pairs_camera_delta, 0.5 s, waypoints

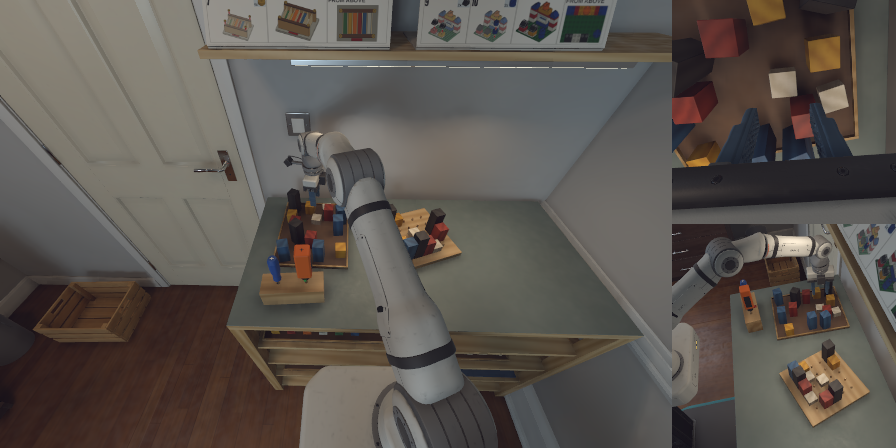R -79 -97 958, 0 69 72, 18 -71 68, 47. Base. Camera 755, 0 -69 -72

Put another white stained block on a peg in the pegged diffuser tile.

position x=+0 y=+69 z=+71 rotation rx=+0.0 ry=-0.5 rz=-0.5 | base forward=+0 left=+0 turn_left=+0.0
